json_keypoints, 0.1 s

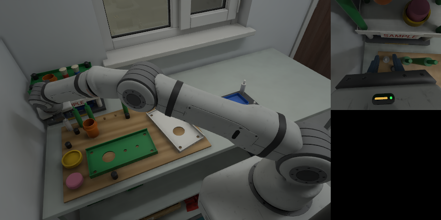R 654 577 93, 50 5 -86, 13 -99 1, 38. Base. Camera -70 375 674, 68 -25 -69, -38 -92 -5
{"arm": {"points": [593.8, 570.1, 196.4, 650.1, 605.2, 92.4, 657.4, 548.1, 93.0]}, "base": [0.0, 0.0, 0.000]}

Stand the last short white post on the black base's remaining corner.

{"arm": {"points": [594.0, 570.2, 171.1, 650.3, 605.2, 67.0, 657.6, 548.2, 67.7]}, "base": [-0.1, 0.0, 0.000]}
